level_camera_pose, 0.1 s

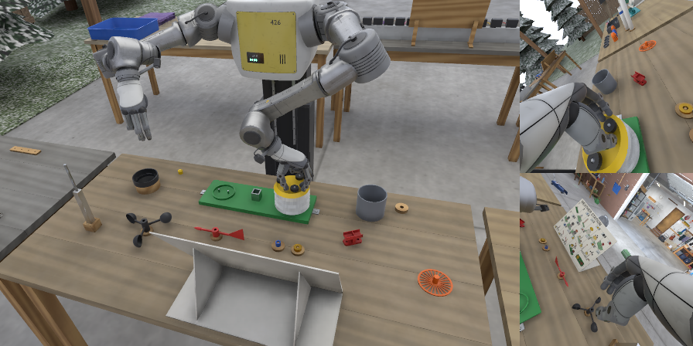R -372 525 953, 0 100 0, 19 0 -98, 33, tips 15 26 134, 25 75 135, 7 75 135, -11 44 71. L 58 726 910, 0 100 0, -100 0 -5, 34, tips 14 -25 134, 27 -76 135, 6 -74 135, -11 -43 68. Base. Camera 847, -4 59 81, 100 7 0
R407631488500600500519500402033t500500500i500500500m500500500r500500500 L514682478500600500400500495034t500500500i500500500m500500500r500500500 B500500500

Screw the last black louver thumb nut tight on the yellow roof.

L514682478500600500404500473029t500497501i499503500m500501500r500500503
